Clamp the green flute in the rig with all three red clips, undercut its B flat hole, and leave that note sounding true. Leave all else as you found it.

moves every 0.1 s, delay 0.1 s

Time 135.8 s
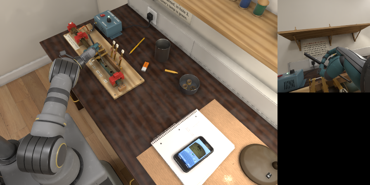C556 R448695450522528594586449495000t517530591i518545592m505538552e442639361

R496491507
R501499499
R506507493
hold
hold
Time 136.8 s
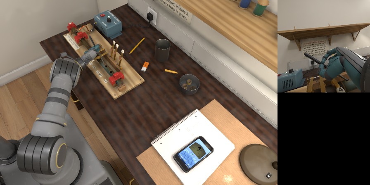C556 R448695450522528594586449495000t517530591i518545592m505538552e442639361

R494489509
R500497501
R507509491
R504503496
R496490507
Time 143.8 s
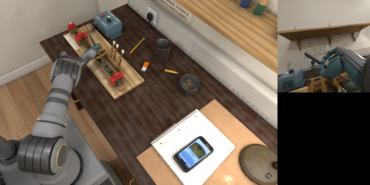C556 R447693451522527594586449495000t516530591i517546592m505538552e442639361

R503504496
R496491506
R498495503
R505507492
R503504496
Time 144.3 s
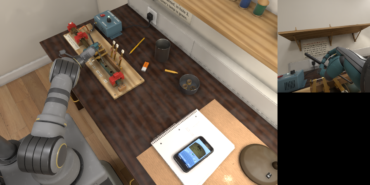C556 R447693451522527594586449495000t516530591i517546592m505538552e442639361

R496491506
R498495503
R506507493
R504504496
R497491506
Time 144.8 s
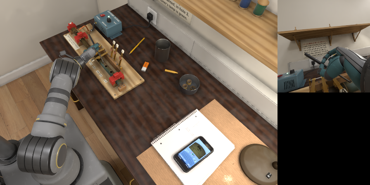C556 R448695450522528594586449495000t516530591i517546592m505538552e443639361

R498495503
R505507493
R503504496
R496492506
R498495503
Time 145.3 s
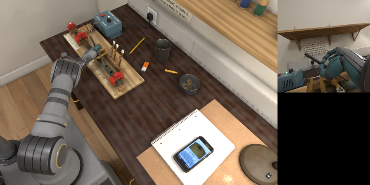C556 R448694450522528594586449495000t516530591i517546592m505538552e442639361

R505507492
R504503496
R497491506
R498495503
R505507493
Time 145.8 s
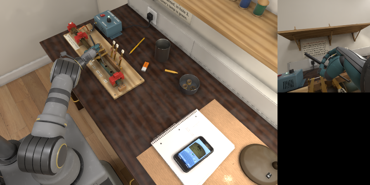C556 R447693451522527594586449495000t516530591i517546592m505538552e442639361

R503504496
R496491506
R498495503
R505507493
R504504496
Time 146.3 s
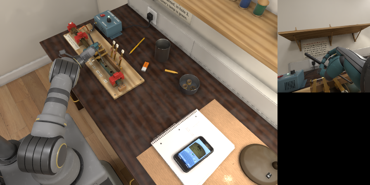C556 R447693451522527594586449495000t516530591i517546592m505538552e442639361

R497492506
R498495503
R505507492
R504504495
R497492505
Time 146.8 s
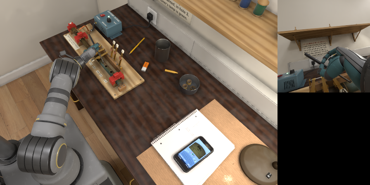C556 R448695450522528594586449495000t516530591i517546592m505538552e442639361

R496491507
R500500499
R505507493
R506507492
hold
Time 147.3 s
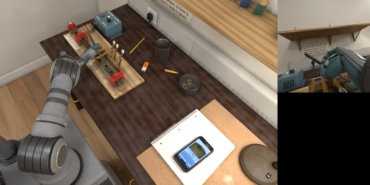C556 R448694450521528594586449495000t516530591i517546592m505538552e442639361

R502501498
hold
hold
R496493506
R494489509
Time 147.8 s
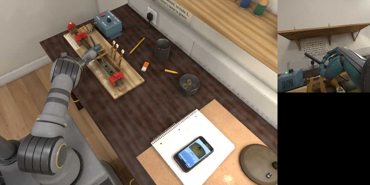C556 R448694450522528594586449495000t516530591i517546592m505538552e442639361

R500497501
R507509491
R503503496
R495490507
R498494504
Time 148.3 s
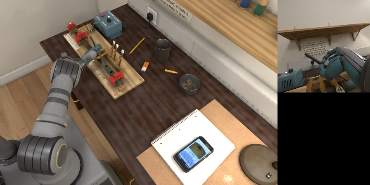C556 R448694450522528594586449495000t516530591i517546592m505538552e442639361

R505506493
R504504496
R496492506
R498495503
R505507493
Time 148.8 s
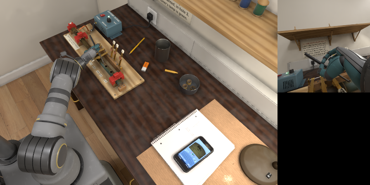C556 R447693452522527594586449495000t516530591i517546592m505538552e441639361

R504504495
R496492506
R498495503
R505507493
R504503496
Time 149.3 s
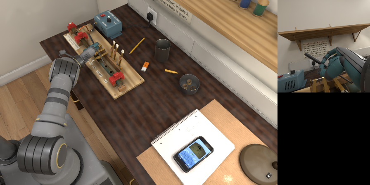C556 R448694450522528594586449495000t516530591i517546592m505538552e442639361

R497491506
R498494503
R505507493
R503504496
R496492506
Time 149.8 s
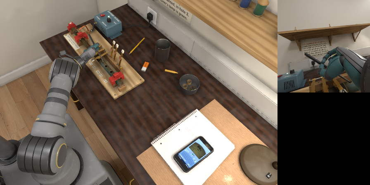C556 R448695450522528594586449495000t516530591i517546592m505538552e442639361

R498495503
R505507492
R504504495
R496492506
R498495503
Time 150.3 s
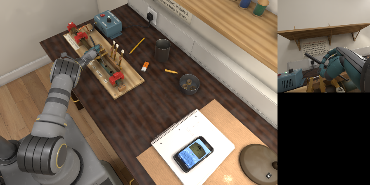C556 R447693451522527594586449495000t516530591i517546592m505538552e442639361

R505507493
R504504496
R497491506
R498495503
R505506493
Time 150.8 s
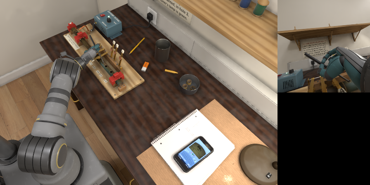C556 R447693451522527594586449495000t516530591i517546592m505538552e441639361

R503504496
R496492506
R498495503
R505507493
R504504496
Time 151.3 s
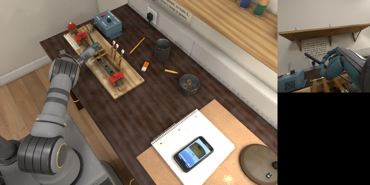C556 R447693451522527594586449495000t516530591i517546592m505538552e442639361

R496492506
R498495503
R505506493
R504503496
R497491506
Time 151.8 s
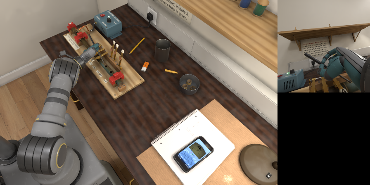C556 R448695450522528594586449495000t516530591i517546592m505538552e442639361

R498495503
R505507492
R504505495
R497493505
R495491507
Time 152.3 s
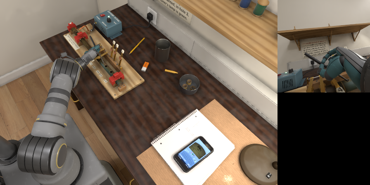C556 R448694450522528594586449495000t516530591i517546592m505538552e442639361

R500500499
R506507493
hold
R504503496
hold
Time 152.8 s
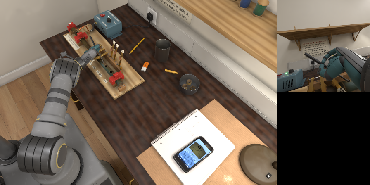C556 R448695450522528594586449495000t516530591i517546592m505538552e442639361

hold
hold
R496493505
R494489509
R499498501
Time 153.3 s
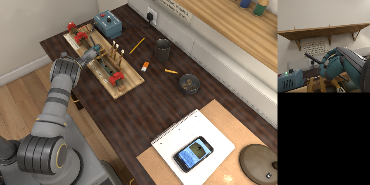C556 R447694451522527594586449495000t516530591i517546592m505538552e442639361

R507509491
R503503496
R496490507
R498494504
R505506493
